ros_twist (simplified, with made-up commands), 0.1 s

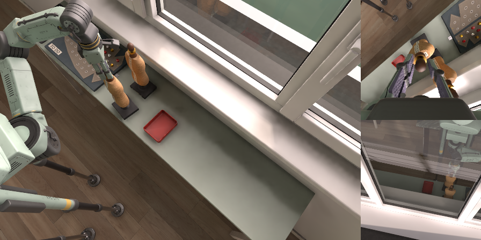R 576 39 311, 0 1 -100, 56 83 1, 35. Base. Camera 435 -530 1006, 26 30 -92, 72 -70 -2

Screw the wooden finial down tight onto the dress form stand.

twist: {linear: {x: -0.062, y: -0.009, z: 0.097}, angular: {x: 0.00, y: 0.01, z: 0.17}}
gripper: {position: 0.035}
cmd_vel: {linear: {x: 0.000, y: 0.000}, angular: {z: 0.00}}
